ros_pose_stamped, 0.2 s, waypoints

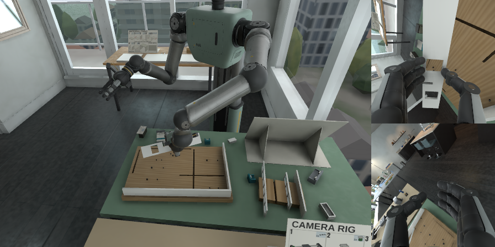R 638 -219 373, 92 5 -40, -17 -85 -49, 23, tips 0 -23 144, 23 18 146, 0 18 146, -23 18 146. L 542 126 187, -34 -61 -72, 34 63 -70, 32, tips 0 26 145, 23 -25 146, 0 -24 147, -23 -25 146. Base. Camera 1057 698 868, -59 -55 -59, -67 74 -3
right_pose: {position: {x: 0.6383, y: -0.2192, z: 0.3732}, orientation: {x: -0.808, y: 0.211, z: -0.523, w: 0.169}}
right_gripper: {position: 0.0226}
right_thumb: {thumb_x: 0.0000, thumb_y: -0.0227, thumb_z: 0.1438}
right_index: {index_x: 0.0230, index_y: 0.0175, index_z: 0.1457}
right_middle: {middle_x: 0.0000, middle_y: 0.0175, middle_z: 0.1457}
right_ring: {ring_x: -0.0230, ring_y: 0.0175, ring_z: 0.1457}
left_pose: {position: {x: 0.5423, y: 0.1261, z: 0.1866}, orientation: {x: -0.230, y: -0.898, z: 0.364, w: 0.096}}
left_gripper: {position: 0.0324}
left_thumb: {thumb_x: 0.0000, thumb_y: 0.0256, thumb_z: 0.1447}
left_index: {index_x: 0.0230, index_y: -0.0246, index_z: 0.1462}
left_middle: {middle_x: 0.0000, middle_y: -0.0245, middle_z: 0.1466}
left_ring: {ring_x: -0.0230, ring_y: -0.0245, ring_z: 0.1462}
base: {forward: 0.0000, left: 0.0000, turn_left: 0.000}

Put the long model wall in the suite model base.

right_pose: {position: {x: 0.6235, y: -0.1251, z: 0.3634}, orientation: {x: -0.811, y: 0.269, z: -0.473, w: 0.217}}
right_gripper: {position: 0.0222}
right_thumb: {thumb_x: 0.0000, thumb_y: -0.0214, thumb_z: 0.1451}
right_index: {index_x: 0.0230, index_y: 0.0198, index_z: 0.1470}
right_middle: {middle_x: 0.0000, middle_y: 0.0198, middle_z: 0.1470}
right_ring: {ring_x: -0.0230, ring_y: 0.0198, ring_z: 0.1470}
left_pose: {position: {x: 0.5423, y: 0.1245, z: 0.1868}, orientation: {x: -0.227, y: -0.900, z: 0.360, w: 0.094}}
left_gripper: {position: 0.0175}
left_thumb: {thumb_x: 0.0000, thumb_y: 0.0217, thumb_z: 0.1436}
left_index: {index_x: 0.0230, index_y: -0.0221, index_z: 0.1456}
left_middle: {middle_x: 0.0000, middle_y: -0.0231, middle_z: 0.1463}
left_ring: {ring_x: -0.0230, ring_y: -0.0235, ring_z: 0.1463}
base: {forward: -0.0003, left: -0.0004, turn_left: -0.001}
